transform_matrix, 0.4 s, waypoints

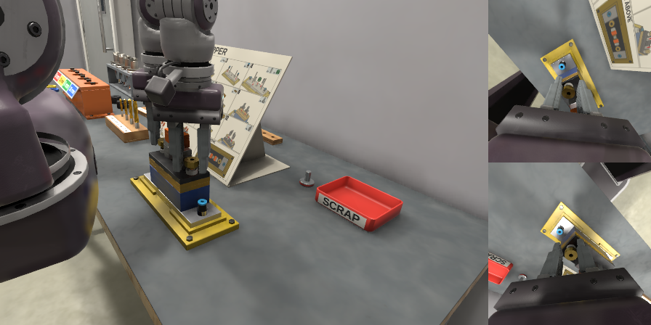R 292 -55 113, 1 1 -100, -78 63 0, 30. L 304 68 113, 0 0 -100, 78 -62 -1, 30. Base. Camera 90 -442 317, 57 71 -42, 80 -60 6
right matrix: -0.628 -0.778 0.013 0.292 -0.778 0.628 0.009 -0.055 -0.015 -0.005 -1.000 0.113; gripper: 0.030
left matrix: 0.621 0.784 -0.004 0.304 0.784 -0.621 0.004 0.068 0.001 -0.005 -1.000 0.113; gripper: 0.030
base: 0.000 0.000 0.000

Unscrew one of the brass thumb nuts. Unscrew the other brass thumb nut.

right matrix: -0.514 -0.857 0.011 0.293 -0.857 0.514 0.011 -0.056 -0.015 -0.004 -1.000 0.113; gripper: 0.000
left matrix: 0.508 0.861 -0.005 0.302 0.861 -0.508 0.003 0.069 0.000 -0.006 -1.000 0.113; gripper: 0.000
